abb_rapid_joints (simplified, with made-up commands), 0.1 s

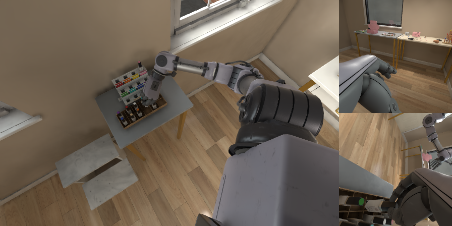R joints -5 48 100 94 -73 -122, 427 -373 935, 55 20 -81, -35 94 -1, 9, tips 15 37 123, 22 61 125, 5 61 124, -12 42 56, -28 39 51. L joints 4 5 105 -40 -75 103, 514 413 1033, 63 9 -77, 3 -100 -9, 96, tips 15 12 123, 26 -105 124, 5 -106 125, -16 -106 122, -40 -102 103. Torso joints 645. Base. Camera 181 -55 1654, 14 -37 -92, -94 -35 0
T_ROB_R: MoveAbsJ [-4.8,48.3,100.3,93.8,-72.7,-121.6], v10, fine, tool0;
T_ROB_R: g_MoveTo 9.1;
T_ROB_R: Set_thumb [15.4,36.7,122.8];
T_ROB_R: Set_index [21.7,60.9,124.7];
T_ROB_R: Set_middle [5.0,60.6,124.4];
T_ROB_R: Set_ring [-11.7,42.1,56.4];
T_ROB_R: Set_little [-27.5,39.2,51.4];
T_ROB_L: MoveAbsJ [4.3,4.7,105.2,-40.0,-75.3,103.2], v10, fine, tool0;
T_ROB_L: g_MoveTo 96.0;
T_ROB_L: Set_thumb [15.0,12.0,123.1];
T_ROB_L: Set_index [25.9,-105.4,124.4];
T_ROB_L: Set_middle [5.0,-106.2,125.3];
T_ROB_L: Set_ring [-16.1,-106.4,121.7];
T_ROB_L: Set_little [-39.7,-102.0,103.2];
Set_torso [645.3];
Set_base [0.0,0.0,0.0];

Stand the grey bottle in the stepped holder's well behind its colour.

T_ROB_R: MoveAbsJ [-15.2,55.1,110.2,90.6,-50.4,-104.0], v500, fine, tool0;
T_ROB_R: g_MoveTo 0.0;
T_ROB_R: Set_thumb [17.3,53.3,116.6];
T_ROB_R: Set_index [20.8,51.7,121.6];
T_ROB_R: Set_middle [5.0,52.6,121.1];
T_ROB_R: Set_ring [-11.6,42.1,56.3];
T_ROB_R: Set_little [-27.2,38.9,51.9];
T_ROB_L: MoveAbsJ [4.4,4.7,105.2,-40.1,-75.3,103.2], v10, fine, tool0;
Set_base [0.1,0.1,0.0];
